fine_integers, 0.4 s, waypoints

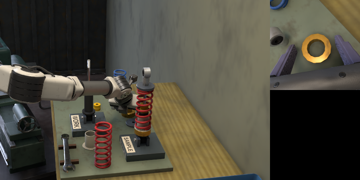R 829 119 39, 20 65 -73, 95 -30 -1, 74. Base. Camera 709 -1298 798, 9 90 -43, 100 -8 5
82912,11944,3912,-20813,-15158,-8072,7437,0,0,0

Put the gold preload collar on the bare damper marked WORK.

82930,11910,3255,-20823,-15152,-8077,6138,9,-23,0
